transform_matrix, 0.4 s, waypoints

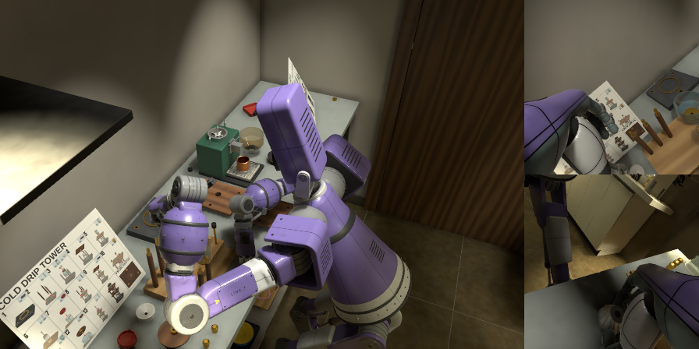R 299 -7 -1, 0 0 -100, -50 86 0, 19, tips 17 22 107, 17 69 108, 6 44 66, -10 42 59. L 418 250 384, 0 0 -100, -99 15 0, 43, tips 15 -18 124, 24 -75 126, 6 -76 125, -10 -40 66. Base. Camera -170 977 1313, 30 -71 -64, -92 -40 1
right matrix: -0.864 -0.504 -0.001 0.299 -0.504 0.864 0.004 -0.007 -0.001 0.004 -1.000 -0.001; gripper: 0.019; thumb: 0.017 0.022 0.107; index: 0.017 0.069 0.108; middle: 0.006 0.044 0.066; ring: -0.010 0.042 0.059
left matrix: -0.149 -0.989 0.003 0.418 -0.989 0.149 -0.003 0.250 0.002 -0.004 -1.000 0.384; gripper: 0.043; thumb: 0.015 -0.018 0.124; index: 0.024 -0.075 0.126; middle: 0.006 -0.076 0.125; ring: -0.010 -0.040 0.066
base: 0.000 0.000 0.000

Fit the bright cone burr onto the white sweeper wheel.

right matrix: -0.864 -0.503 -0.002 0.299 -0.503 0.864 0.005 -0.008 -0.001 0.005 -1.000 0.040; gripper: 0.005; thumb: 0.017 0.025 0.105; index: 0.017 0.064 0.106; middle: 0.006 0.045 0.063; ring: -0.010 0.043 0.057
left gripper: 0.042; thumb: 0.015 -0.019 0.124
